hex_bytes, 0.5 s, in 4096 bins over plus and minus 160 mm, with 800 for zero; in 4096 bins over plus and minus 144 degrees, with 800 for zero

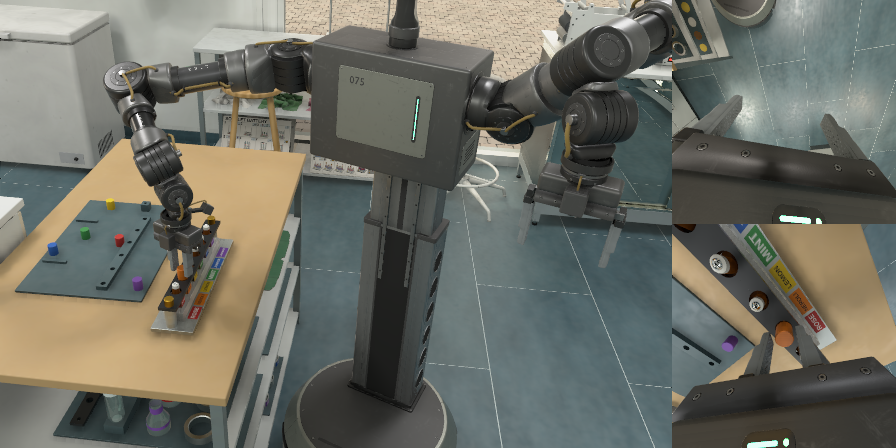R -330 885 1213, 0 100 0, 85 0 -52, 33. L 368 510 790, 0 100 0, 89 0 -46, 110. Base. Camera 990, 2 52 85, 100 -4 0

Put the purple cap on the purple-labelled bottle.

78A6077107FE8005F3AA2800800800800800800000800800800
